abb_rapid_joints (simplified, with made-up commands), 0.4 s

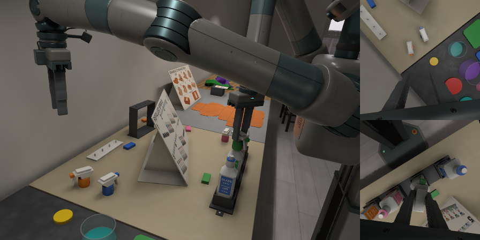R joints 149 -12 -127 135 -49 24 137, 312 36 209, 0 0 -100, 63 78 0, 27. L joints 112 25 -123 38 -59 92 68, 790 381 319, 0 0 -100, -87 50 0, 49. Torso joints 747. Base. Camera 252 879 563, 31 -88 -36, -93 -36 9
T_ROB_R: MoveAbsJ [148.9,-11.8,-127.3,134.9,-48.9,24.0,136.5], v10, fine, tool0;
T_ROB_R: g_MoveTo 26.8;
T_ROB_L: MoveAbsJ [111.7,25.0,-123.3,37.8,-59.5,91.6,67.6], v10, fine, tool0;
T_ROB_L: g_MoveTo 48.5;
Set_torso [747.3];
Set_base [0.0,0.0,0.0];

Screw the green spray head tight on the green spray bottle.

T_ROB_R: MoveAbsJ [154.6,-16.4,-131.6,134.8,-28.2,18.3,168.4], v60, fine, tool0;
T_ROB_R: g_MoveTo 17.2;
Set_base [-0.1,0.0,0.0];
